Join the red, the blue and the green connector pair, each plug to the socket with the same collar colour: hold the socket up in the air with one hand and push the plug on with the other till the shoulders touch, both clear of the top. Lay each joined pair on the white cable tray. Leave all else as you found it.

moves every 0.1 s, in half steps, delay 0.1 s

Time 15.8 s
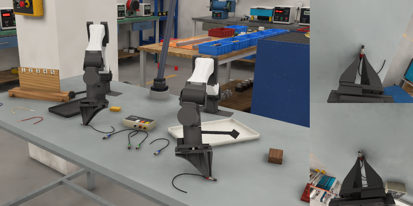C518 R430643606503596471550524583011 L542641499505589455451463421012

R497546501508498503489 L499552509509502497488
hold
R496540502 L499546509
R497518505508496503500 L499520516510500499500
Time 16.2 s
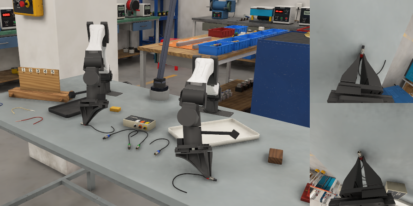C518 R430643606503596471550524583009 L542642499505589455451464421009

R496488509508494505500 L499488523512498500500
R501456513507490507500 L492450538514494507500
R509426520504484512500 L484410554515490514500
R519410526502478516500 L476380566514484523500
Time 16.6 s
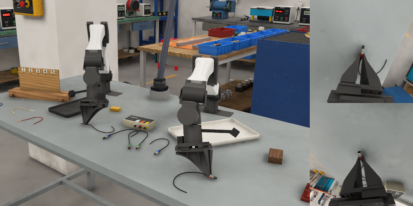C518 R430642607502596473548522585009 L542639501505591458451466419009

R531400537497470519500 L470362586514480530500
R538392541496462521500 L463350607516478534500
R537394546495458523500 L457344627516474537500
R534408553500456526500 L450352642520474539500
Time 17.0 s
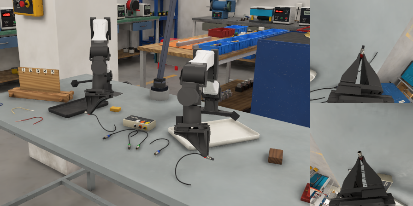C518 R435630610499596472535527590009 L540625510498594465462467414009

R531422559504454527500 L445374653524472540500
R529432557506454528500 L442408663531472540500
R529434557506452528500 L438438668538470537500
R529432555505452529500 L431460668541470536500
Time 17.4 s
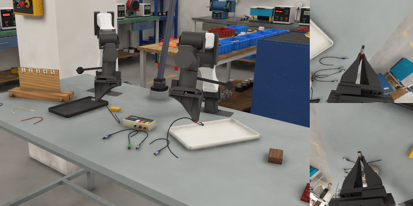C518 R441619616495595470514530594009 L533605528485594470477467408009

R531432551503454528500 L425470666542470535500
R529436550503454528500 L421476668542470535500
R531444551503456528500 L419480672541468532500
R530450553504456527500 L416484669541468532500
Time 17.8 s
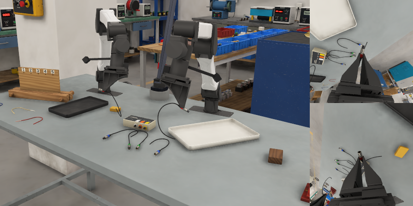C518 R448610622492595468490531595009 L523602550474595485492482402009

R533456552504458527500 L413488666541468532500
R535462552502458525500 L411494655540470531500
R537468553502458525500 L409496646540470531500
R539476554502458525500 L409494643542470530500
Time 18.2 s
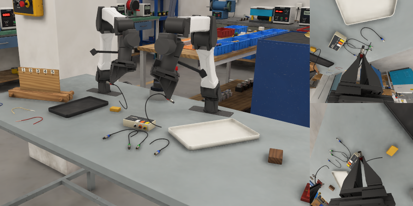C518 R455605628489594467469528591009 L512603574465594501504502400009

R540482552500460526500 L408488641542470530500
R542486549500460526500 L405484646545470530500
R547490549500458526500 L402482653547472531500
R549494549498458525500 L398476656550472530500
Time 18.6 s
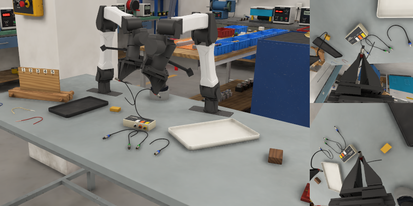C518 R463603635487593465449524582009 L500603594455588515513523404009

R549498549496458524500 L397472655550474530500
R549500546496458524500 L398466649552474529500
R549500542496458521500 L400462645552476527500
R544502536494460520500 L409462636550478526500
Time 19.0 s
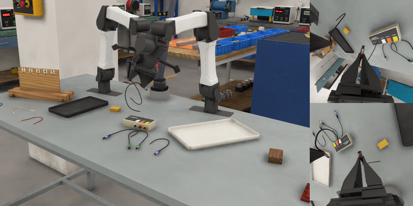C518 R472605643485592463431517570009 L488602617445578529518545412009

R536508533495462518500 L421464625546482521500
R526510526496470514500 L442472603537488517500
R517508518495478511500 L461480577527494513500
R509502508496486507500 L477484550518496509500
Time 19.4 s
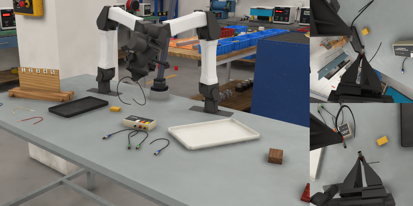C518 R478608648484591461418510557008 L478600635438568540519562424009

hold
hold
hold
hold
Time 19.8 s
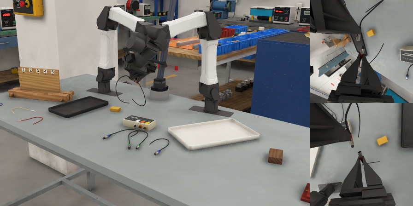C518 R479609649483591461416508554008 L476600638437565542520566428009

hold
hold
hold
hold
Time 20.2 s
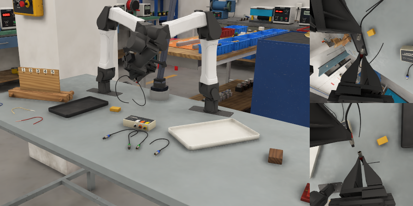C518 R479609649483590461416508554008 L476600638436565542520566428009

R499502494503502499500 L497504501498496499500
R498512492509508501500 L492516490493490493500
R499522480513512502500 L488526485490486489500
R500530471518514502500 L488530482487484487500
R499530466515514503500 L487530487490486486500
R497524472513512502500 L489526491
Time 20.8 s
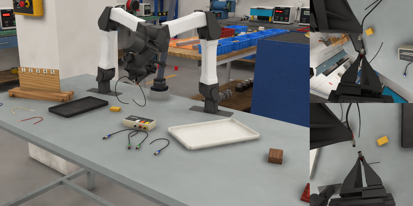C518 R478610647481592464418505557008 L475601637436567538524564427009

R499514483
L493516496497494493500
R502504497
hold
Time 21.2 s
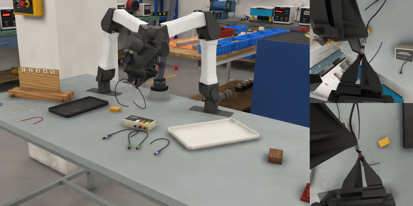C518 R478613643479593469420502561008 L475603636438571534529561426009

hold
R504496491497500501500 L498506496499496497500
R504490483492498502500 L500504493498492496500
R506488480490498501500 L501504491
R506486480 L501502491498492496500
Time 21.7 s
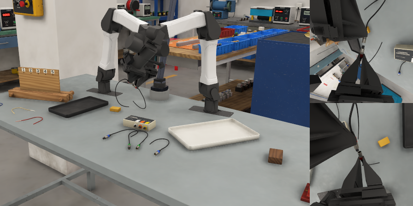C518 R478613643479593469420502561008 L475603636438571533531560426009

R506488480490498501500
hold
hold
hold
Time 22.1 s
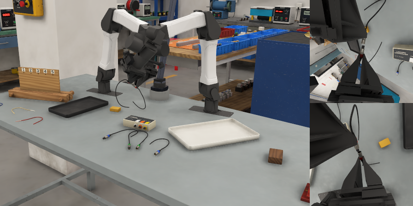C518 R478613642478592468420503560008 L475604635438572531533559427009

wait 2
R507492490496498499500
R507494490495498497500 L500498500500498500500
hold
R508492488495500497500 L500498500500500500500
R507492490494500498500 L502496504503500499500
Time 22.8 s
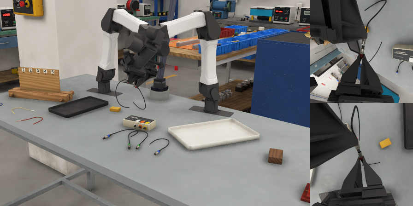C518 R478612642479592467420504560008 L475604635438572531533559427009

R504490491493500500500 L505496508504502501500
R502490489
R500488488 L507498512506502499500
R495482485489502502500 L514502519509504494500
R491474477485504505500 L524508525512504489500
R487466472480504506500 L531514532515504484500
R483458467477506506500 L536516536518506480500
R483456467476506508500 L538518537519506479500
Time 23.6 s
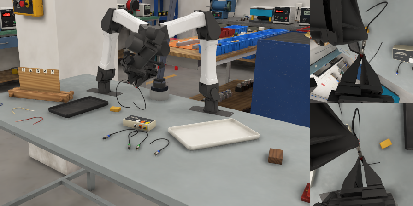C518 R478612641479591465420504560008 L475604636439572532533560427009

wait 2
R483458467477506506500
L535516535
hold
R480456465 L538518537519504479500
R470442454468510508500 L557528552524506468500
R460426440458514509500 L581540567528508456500
R449408428450520510500 L602548581534510444500
R437390418442524512500 L622556594541512434500
R423370406432530516500 L636558606546514425500
R411352399424534517500 L647560615551518421500
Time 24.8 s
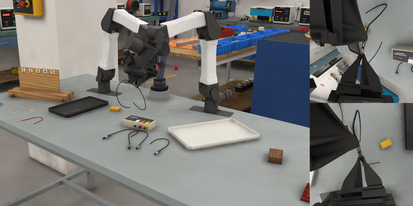C518 R478612641479591464421505561008 L476604636440573532534560427009

R407330397411536526500 L646552617555520426500
R405312397404538533500 L643544615561522432500
R405308400402538536500 L639540610562522438500
R404308402 L639538605
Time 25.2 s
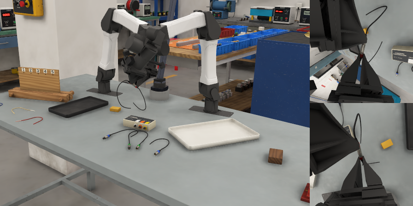C518 R478611639480591463422508562008 L477605636441574533532559426009

R404310406406536539500 L638542607
hold
hold
hold
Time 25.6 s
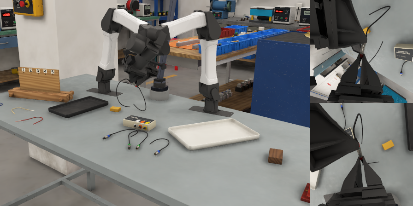C518 R478610638478589459422510562008 L477604636439570537526562426009

hold
R412342419424530529500 L629550606551510426500
R422362425437526523500 L619548599545510431500
R436384434446522520500 L602544586538508441500
R451406444454516515500 L583540571532506451500
R464426453465512510500 L565532554524506463500
R478446464474508507500 L545524537517504473500
R489464476483504503500 L527516520510502485500
R500484488491500499500 L508506505503500495500
R509502504501498496500 L492492490496498507500
R519518515510494492500 L479480477490498515500
R520520518511494490500 L478478476487498516500
R519518515510496492500 L480480480488498514500
R509504501502498494500 L493490493494500506500
R499490490494500498500 L505500503501502498500
R499486487492502497500 L508502505502502497500
L508502505
hold
R501488491494500498500
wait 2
R501488491494500498510
hold
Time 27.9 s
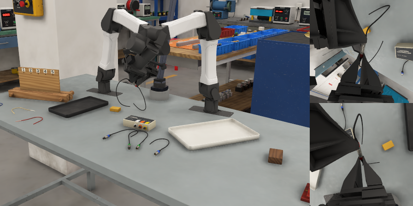C518 R478610639478589461422508562008 L476603634437568536524562425009

hold
hold
R503486499494502498500 L506502502
R507482512497508498500 L507504497501502496500
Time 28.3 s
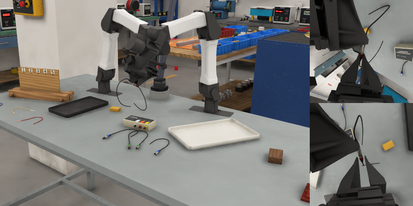C518 R478610639478589460422508562018 L477603635437569537524562425009

R515476524498516492500 L513504492497502493500
R529470536498528484500 L524498485494502487500
R545470534498544475505 L541484474488502482500
R551482524496560462500 L562464459480500480500
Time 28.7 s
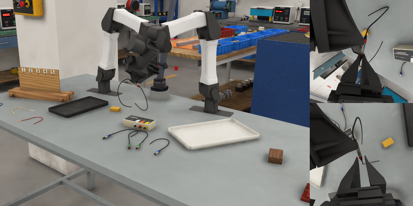C518 R481607641480589460426513566018 L478603635440570537525561425009

R544500505497574453500 L588454445474500478500
R530516484497586446500 L615454434470500473500
R516526465496594440500 L636460424468502472500
R501534443494600439500 L648470415466502471500
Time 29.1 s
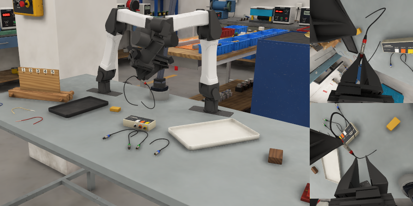C518 R488604641487591461452528583023 L487598626445579528531551420009

R492540428491602437500 L653484411466504471500
R490544420489602436500 L653498411469506468500
R492546414488602435500 L649514411471506464500
R492546406489602433500 L641530413474508459500
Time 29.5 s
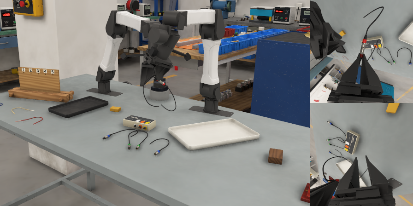C518 R484609631493593463503537593023 L507596612455588516540535415009

R491544401489602433500 L632544419478508457500
R487542399489602433500 L626554424485508454500
R485542399489602433500 L621566431491506451500
R482540400490602434500 L617574438498504448500
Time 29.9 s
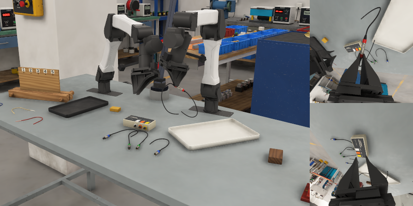C518 R479615618500592460554534577023 L524600601470595505545519413009

R481540397490602434500 L607574443501504451500
R481540397490602434500 L593568449501502451500
R480540396490600434500 L580564454502502453500
R477538396490600434500 L570564459503502454500
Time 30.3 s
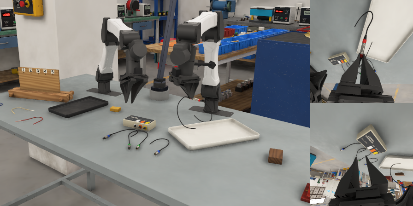C518 R473620605505589455589516541023 L538610593492599507548510413009

R475534395492600435500 L559566469504500457500
R472530396492598435500 L551572476505496460500
R471528402493594438500 L541576484504496462500
R468528414494586443500 L531580489502494468500
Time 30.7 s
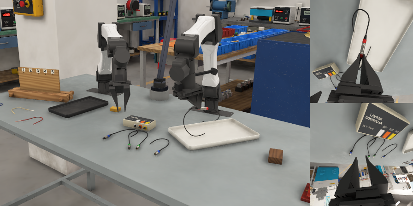C518 R467625592506586450600491498023 L545619589511599510549503413009

R468530424495576449500 L522584493501494472500
R473532432495566456500 L514586497500496481500
R477530440495554463500 L509586501500498486500
R483526449495542471500 L505578503499500490500
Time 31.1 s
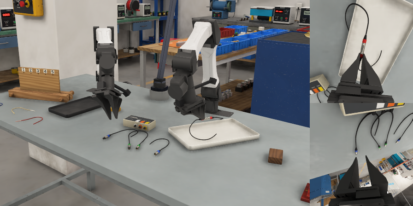C518 R460629583506584447589471464023 L549630590522597514551500414009

R488520456495532478500 L502566504500500493500
R492514464495522482500 L502550504500500493500
R495510471 L503536502
L503524502501500496500
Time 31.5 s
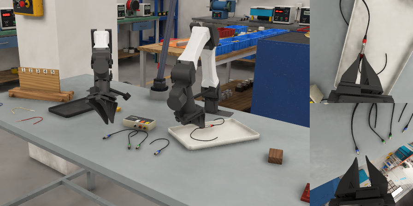C518 R457632579505584445580464452023 L549639591525596515551500414009

R499508483
hold
hold
hold
